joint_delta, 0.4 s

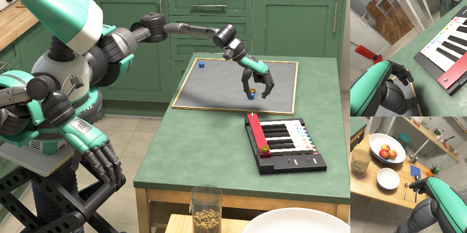R joints 61 112 -22 132 -79 69 -146, 403 -332 218, 1 0 -100, 100 1 1, 96, tips 15 -12 123, 21 106 124, 4 106 125, -13 107 122, -28 104 102. L joints 136 94 -117 115 67 -68 42, 502 439 90, 1 0 -100, -95 -30 -1, 33, tips 15 -23 124, 24 -71 125, 6 -71 125, -10 -40 66, -21 -39 59. Torso joints 180. Base. Camera 1086 -1215 915, -42 78 -46, 89 45 -4

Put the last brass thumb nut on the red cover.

R499500500500499500500500t500500500 L545625507458455449445501t500499500m500500500r500500500l501499500 B500500500
